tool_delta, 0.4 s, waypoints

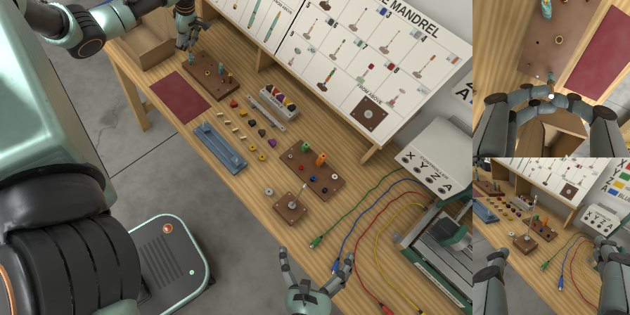R 208 732 115, 34 36 87, 90 -39 -19, 126, tips 0 -75 146, 12 74 147, -12 74 147. L -132 816 825, -4 100 1, -45 -1 -90, 0, tips 0 8 130, 12 -10 132, -12 0 128. Base. Camera 927, 4 90 44, 100 -4 0

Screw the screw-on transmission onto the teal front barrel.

R500500501 L501494502500498600500t500486491i500519488m500506496 B500500500
